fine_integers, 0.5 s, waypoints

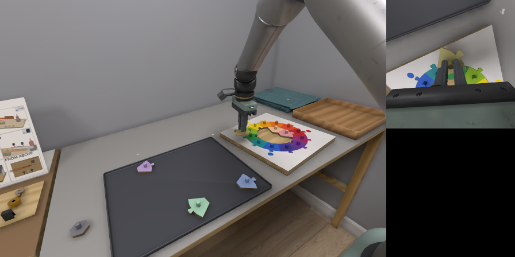R 582 -136 82, -1 0 -100, 97 -25 -1, 11. Base. Camera 95 323 437, 79 -39 -47, -47 -88 -7
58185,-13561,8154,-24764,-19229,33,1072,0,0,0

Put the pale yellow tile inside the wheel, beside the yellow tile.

58740,-25223,7138,-27821,-14600,-18,0,2,0,0
